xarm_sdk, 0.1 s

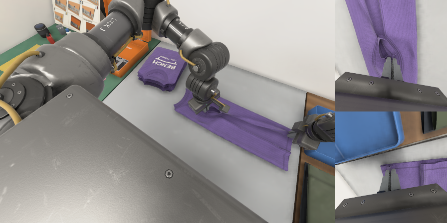R 577 -224 29, 34 4 -94, -94 -5 -34, 4. L 470 110 45, 31 -12 -94, -88 33 -33, 4. Base. Camera 105 40 576, 42 31 -86, 59 -81 0
right.set_servo_cartesian([576.7, -224.2, 29.1, -160.1, 1.1, -86.8])
right.set_gripper_position(28)
left.set_servo_cartesian([470.0, 109.6, 44.8, -160.5, -0.2, -110.7])
left.set_gripper_position(28)
base.move(0.0, 0.0, 0.0)

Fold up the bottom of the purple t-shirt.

right.set_servo_cartesian([578.0, -224.1, 30.8, -160.1, 1.1, -86.8])
right.set_gripper_position(337)
left.set_servo_cartesian([470.6, 109.8, 45.1, -160.5, -0.2, -110.7])
left.set_gripper_position(337)
